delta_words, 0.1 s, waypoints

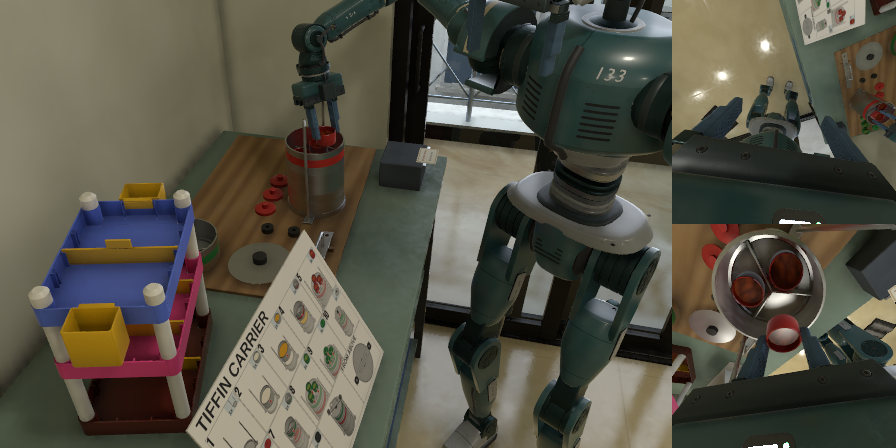R -29 688 1288, 16 97 -19, 79 0 61, 45. L 235 329 835, 0 100 0, -66 0 75, 110. Base. Camera 916, 0 60 80, 100 1 0

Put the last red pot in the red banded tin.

R left 1 down 44 away 3 close 4 L right 0 B500500500
